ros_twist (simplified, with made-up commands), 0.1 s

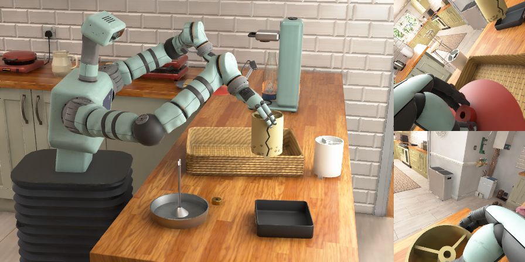R 650 -370 263, 56 14 -82, 23 -97 -1, 50, tips 12 6 104, 18 69 105, 3 69 105. L 503 53 260, 0 0 -100, -90 44 0, 20, tips 13 -19 105, 21 -52 106, 5 -53 105. Base. Camera 473 -1861 743, -2 94 -33, 100 2 1

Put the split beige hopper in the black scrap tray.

right_twist: {linear: {x: 0.038, y: -0.231, z: -0.037}, angular: {x: -0.01, y: 0.02, z: -0.53}}
right_gripper: {position: 0.035}
right_thumb: {thumb_x: 0.000, thumb_y: 0.000, thumb_z: 0.000}
right_index: {index_x: 0.000, index_y: 0.000, index_z: 0.000}
right_middle: {middle_x: 0.000, middle_y: 0.000, middle_z: 0.000}
left_twist: {linear: {x: 0.000, y: 0.000, z: 0.000}, angular: {x: 0.00, y: 0.00, z: 0.00}}
left_gripper: {position: 0.006}
left_thumb: {thumb_x: 0.000, thumb_y: 0.000, thumb_z: 0.000}
left_index: {index_x: 0.000, index_y: 0.000, index_z: 0.000}
left_middle: {middle_x: 0.000, middle_y: 0.000, middle_z: 0.000}
cmd_vel: {linear: {x: 0.000, y: 0.000}, angular: {z: 0.00}}
